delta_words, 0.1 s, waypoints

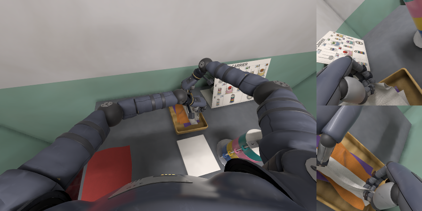R 210 558 502, 23 97 10, -94 25 -22, 0, tips 15 42 122, 21 55 125, 5 56 124, -12 52 122, -28 54 109. L 247 548 351, 23 97 8, -94 24 -22, 0, tips 15 -43 122, 21 -56 125, 4 -57 124, -13 -53 122, -28 -55 109. Base. Head -9 54. Camera 666, 0 81 58, 100 0 0

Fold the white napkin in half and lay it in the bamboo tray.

R right 1 up 2 away 1 tipaway 0t501512495i499493497m500498499r500501500l500500500 L up 2 tipaway 0t502490496i499508497m500503499r500500500l500500500 B500500500 E500499
